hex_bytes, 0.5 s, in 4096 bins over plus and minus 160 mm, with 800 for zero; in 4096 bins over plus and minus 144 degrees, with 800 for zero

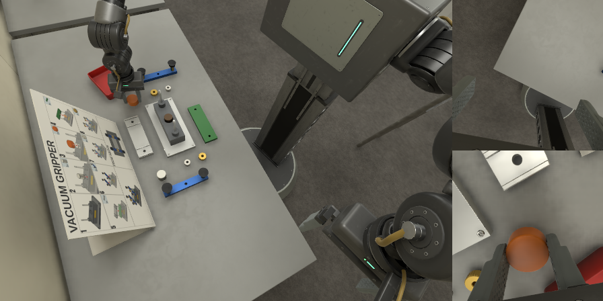R -259 801 589, 0 100 0, -98 0 -21, 41. L 226 406 24, 0 100 0, -68 0 73, 110. Base. Camera 840, 11 89 44, 99 -12 0

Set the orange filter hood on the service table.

79C7F38EC800800800B3E800800800800800800000800800800
